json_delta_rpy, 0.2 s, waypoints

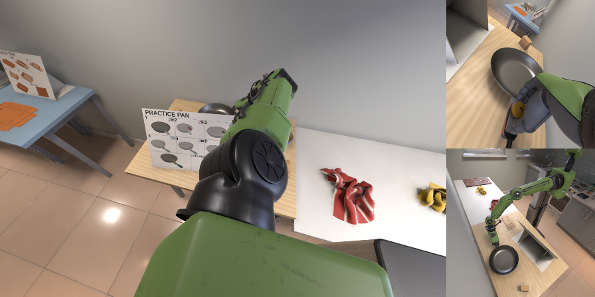R 146 -738 71, -8 -1 -100, 99 -15 -8, 43, tips 15 18 124, 23 76 126, 7 75 125, -10 40 66. Base. Head -74 56. Camera 70 -69 700, 15 -54 -83, -96 -27 0

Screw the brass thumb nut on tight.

{"arm": {"position": {"x": -0.9, "y": 0.8, "z": 0.0}, "rotation": {"roll": -10.3, "pitch": 1.6, "yaw": 24.2}, "thumb": {"thumb_x": 0.1, "thumb_y": -0.1, "thumb_z": 0.0}, "index": {"index_x": 0.0, "index_y": -0.1, "index_z": 0.0}, "middle": {"middle_x": 0.0, "middle_y": 0.1, "middle_z": 0.0}, "ring": {"ring_x": 0.0, "ring_y": 0.0, "ring_z": -0.7}}}
